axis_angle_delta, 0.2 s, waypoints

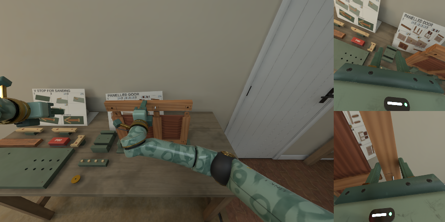R 568 104 343, 100 0 0, 0 -1 100, 50. L 476 443 385, 77 17 -61, 21 -98 -1, 36. Base. Head 0 36. Camera 128 1 646, 81 0 -59, 0 -100 0

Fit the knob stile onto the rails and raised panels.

right position: 0.4 -0.2 -0.1; rotation: -0.97 0.16 -0.19 0.4; gripper: 3.8
left position: 0.0 0.0 0.0
base: 0.0 0.0 0.0
